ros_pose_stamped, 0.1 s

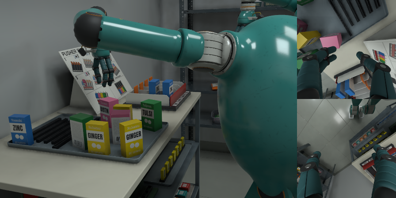R 310 -206 247, 0 0 -100, 0 100 0, 126, tips 0 -75 146, 12 74 147, -12 74 147. L 447 402 162, -1 -1 -100, 100 5 -1, 50, tips 0 34 146, 12 -33 147, -12 -33 147. Base. Camera -626 830 400, 83 -48 -27, -51 -86 -4
right_pose: {position: {x: 0.3103, y: -0.2063, z: 0.2467}, orientation: {x: -0.001, y: 1.000, z: -0.002, w: 0.002}}
right_gripper: {position: 0.1261}
right_thumb: {thumb_x: 0.0000, thumb_y: -0.0749, thumb_z: 0.1456}
right_index: {index_x: 0.0115, index_y: 0.0736, index_z: 0.1467}
right_middle: {middle_x: -0.0115, middle_y: 0.0736, middle_z: 0.1467}
left_pose: {position: {x: 0.4467, y: 0.4025, z: 0.1618}, orientation: {x: -0.688, y: -0.726, z: 0.007, w: 0.002}}
left_gripper: {position: 0.0498}
left_thumb: {thumb_x: 0.0000, thumb_y: 0.0339, thumb_z: 0.1456}
left_index: {index_x: 0.0115, index_y: -0.0329, index_z: 0.1469}
left_middle: {middle_x: -0.0115, middle_y: -0.0330, middle_z: 0.1468}
base: {forward: 0.0000, left: 0.0000, turn_left: 0.000}

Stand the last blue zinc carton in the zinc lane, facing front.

right_pose: {position: {x: 0.3104, y: -0.2061, z: 0.2466}, orientation: {x: -0.001, y: 1.000, z: -0.003, w: 0.002}}
left_pose: {position: {x: 0.4350, y: 0.4683, z: 0.1618}, orientation: {x: -0.752, y: -0.660, z: 0.006, w: 0.004}}
left_gripper: {position: 0.0502}
left_thumb: {thumb_x: 0.0000, thumb_y: 0.0347, thumb_z: 0.1456}
left_index: {index_x: 0.0115, index_y: -0.0330, index_z: 0.1468}
left_middle: {middle_x: -0.0115, middle_y: -0.0333, middle_z: 0.1467}
